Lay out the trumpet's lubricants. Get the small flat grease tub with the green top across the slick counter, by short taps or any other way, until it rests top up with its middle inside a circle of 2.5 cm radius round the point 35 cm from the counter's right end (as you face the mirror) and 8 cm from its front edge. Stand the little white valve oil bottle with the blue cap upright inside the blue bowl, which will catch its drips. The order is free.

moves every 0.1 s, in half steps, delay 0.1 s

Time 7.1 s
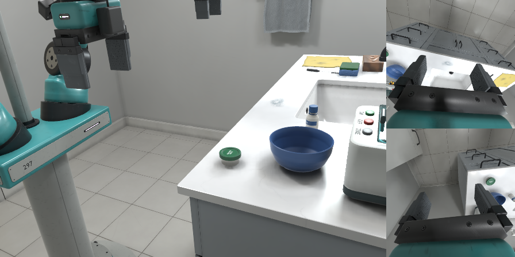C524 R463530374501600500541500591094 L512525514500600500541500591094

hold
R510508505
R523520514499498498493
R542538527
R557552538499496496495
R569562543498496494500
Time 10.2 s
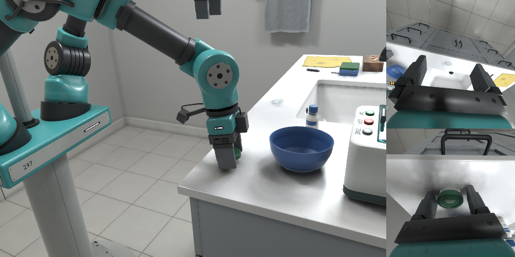C524 R516589407513599496529500596064 L512525514500600500541500591094

hold
hold
hold
R500498500
R500492500500500500494
R500482500
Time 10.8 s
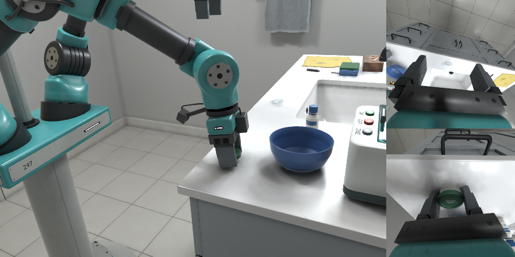C524 R516589407513599496529500596049 L512525514500600500541500591094

R503470503
R504464505
R503476503
R500492500
hold
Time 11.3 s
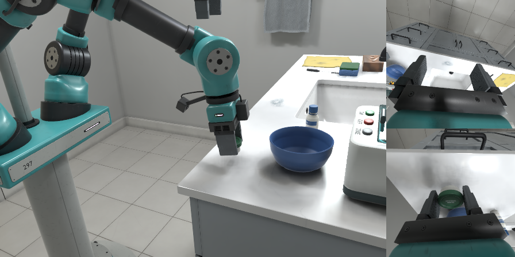C524 R517582408513599496529500596049 L512525514500600500541500591094

hold
hold
R510500518
R523498536
R537498558
R547498573
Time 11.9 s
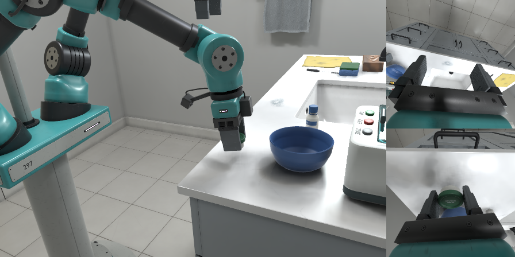C524 R521582415513599496529500596049 L512525514500600500541500591094

R554496583
R555496585
R554498583
R554498583
R550498579
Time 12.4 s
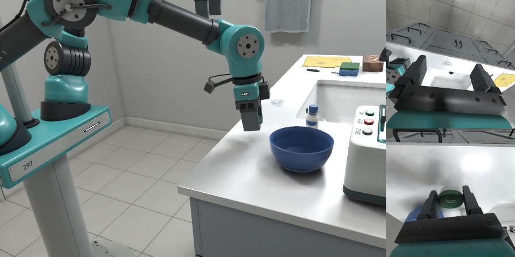C524 R536581438513599496529500596049 L512525514500600500541500591094

R546502571
R540510561
R533518551
R520526533
R512532516
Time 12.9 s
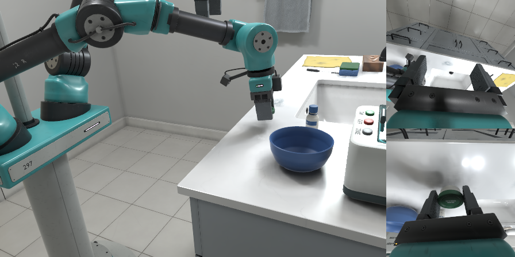C524 R546584454513599496529500596049 L512525514500600500541500591094

R505528506
R501522502500500500525
hold
hold
hold
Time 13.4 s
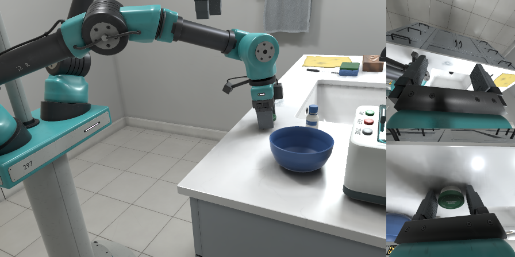C524 R546589455513599496529500596070 L512525514500600500541500591094

hold
hold
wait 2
R497480500
R497456500499502498491
R503432492495504488500
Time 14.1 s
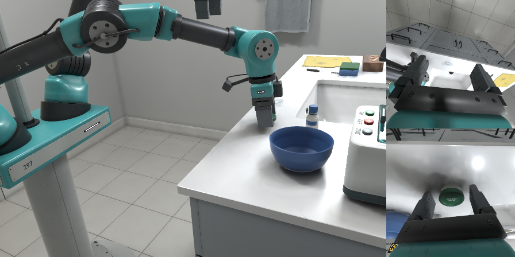C524 R546584454514599496529500596073 L512525514500600500541500591094

R511424482490508479483
R517424474486510472500
R522440470487510469492
R527444464485512468500
R528448462485512468497
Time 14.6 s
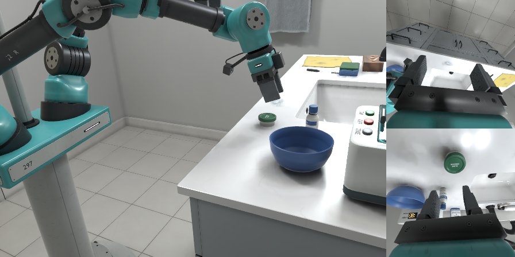C524 R551566447537591482539502592049 L512525514500600500541500591094

R531452463487512469500
R534454457485512468500
R540468455485512468500
R544482454488510471500
R537504463492508478500
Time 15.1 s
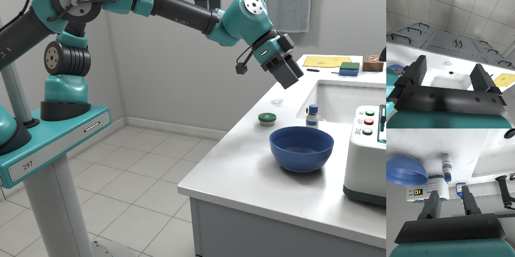C524 R561556436558574467549501587046 L512525514500600500541500591094

R524518479494506487500
R513516491
hold
hold
hold
R509518492
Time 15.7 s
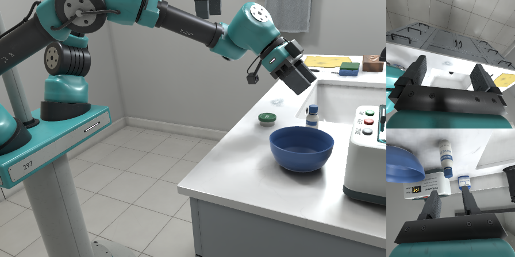C524 R564558433561570463551500586046 L512525514500600500541500591094

R519536486499500498500
R525548483
R524546485500500500490
R518540487
R513524491
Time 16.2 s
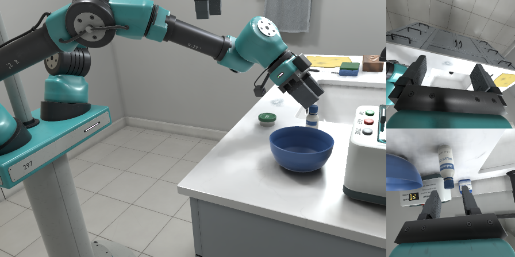C524 R570568429561570463552500586039 L512525514500600500541500591094

R507512496
hold
hold
R500500500500500500479
hold
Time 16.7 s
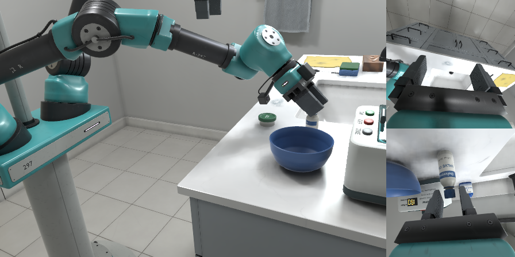C524 R571571428562569463551500586035 L512525514500600500541500591094

hold
hold
hold
hold
R500500500500500500494
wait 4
R499484498
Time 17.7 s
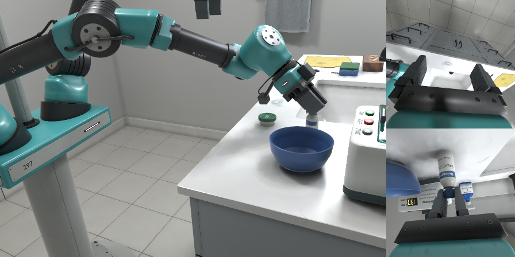C524 R571571428562569463551500586019 L512525514500600500541500591094

R499466496
R498442494
R492426488
R481420469
R473432447
